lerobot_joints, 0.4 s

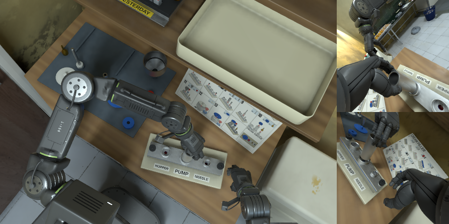R joints 126 78 -116 122 99 -57 3, 454 -262 172, 0 0 -100, 77 64 0, 33, tips 13 17 104, 20 62 105, 5 62 105, -8 34 55, -18 32 50. L joints 116 18 -107 97 130 -46 -28, 442 -86 192, 1 0 -100, 4 100 0, 33, tips 13 -18 104, 20 -63 105, 6 -63 105, -8 -35 47, -18 -35 43. Torso joints 724. Base. Camera 182 -125 1251, 29 17 -94, 60 -79 5
{"right_j1.pos": 125.6, "right_j2.pos": 78.1, "right_j3.pos": -116.2, "right_j4.pos": 121.5, "right_j5.pos": 98.9, "right_j6.pos": -56.7, "right_j7.pos": 2.7, "right_grip.pos": 41, "right_thumb_x.pos": 13.0, "right_thumb_y.pos": 16.5, "right_thumb_z.pos": 104.2, "right_index_x.pos": 19.7, "right_index_y.pos": 61.6, "right_index_z.pos": 105.2, "right_middle_x.pos": 5.2, "right_middle_y.pos": 62.0, "right_middle_z.pos": 105.3, "right_ring_x.pos": -8.0, "right_ring_y.pos": 34.0, "right_ring_z.pos": 55.2, "right_little_x.pos": -17.6, "right_little_y.pos": 32.5, "right_little_z.pos": 49.7, "left_j1.pos": 116.3, "left_j2.pos": 18.2, "left_j3.pos": -106.8, "left_j4.pos": 96.6, "left_j5.pos": 130.3, "left_j6.pos": -45.9, "left_j7.pos": -27.8, "left_grip.pos": 41, "left_thumb_x.pos": 12.6, "left_thumb_y.pos": -17.6, "left_thumb_z.pos": 104.2, "left_index_x.pos": 20.0, "left_index_y.pos": -63.4, "left_index_z.pos": 104.9, "left_middle_x.pos": 5.5, "left_middle_y.pos": -63.3, "left_middle_z.pos": 105.4, "left_ring_x.pos": -8.3, "left_ring_y.pos": -35.2, "left_ring_z.pos": 47.4, "left_little_x.pos": -18.4, "left_little_y.pos": -34.9, "left_little_z.pos": 43.0, "t1.pos": 724.1, "forward.pos": 0.0, "left.pos": 0.0, "turn_left.pos": 0.0}

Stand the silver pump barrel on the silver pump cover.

{"right_j1.pos": 125.7, "right_j2.pos": 78.2, "right_j3.pos": -116.2, "right_j4.pos": 121.5, "right_j5.pos": 99.0, "right_j6.pos": -56.8, "right_j7.pos": 2.6, "right_grip.pos": 41, "right_thumb_x.pos": 13.7, "right_thumb_y.pos": 16.0, "right_thumb_z.pos": 104.1, "right_index_x.pos": 19.9, "right_index_y.pos": 61.9, "right_index_z.pos": 105.2, "right_middle_x.pos": 5.6, "right_middle_y.pos": 61.5, "right_middle_z.pos": 104.8, "right_ring_x.pos": -8.0, "right_ring_y.pos": 34.0, "right_ring_z.pos": 54.7, "right_little_x.pos": -17.4, "right_little_y.pos": 32.4, "right_little_z.pos": 49.7, "left_j1.pos": 116.4, "left_j2.pos": 18.1, "left_j3.pos": -107.2, "left_j4.pos": 96.8, "left_j5.pos": 130.6, "left_j6.pos": -45.0, "left_j7.pos": -27.9, "left_grip.pos": 23, "left_thumb_x.pos": 13.9, "left_thumb_y.pos": -37.1, "left_thumb_z.pos": 99.1, "left_index_x.pos": 18.8, "left_index_y.pos": -53.9, "left_index_z.pos": 103.1, "left_middle_x.pos": 5.4, "left_middle_y.pos": -53.1, "left_middle_z.pos": 102.7, "left_ring_x.pos": -8.4, "left_ring_y.pos": -35.3, "left_ring_z.pos": 47.2, "left_little_x.pos": -18.2, "left_little_y.pos": -34.9, "left_little_z.pos": 42.9, "t1.pos": 723.3, "forward.pos": 0.0, "left.pos": 0.0, "turn_left.pos": 0.0}
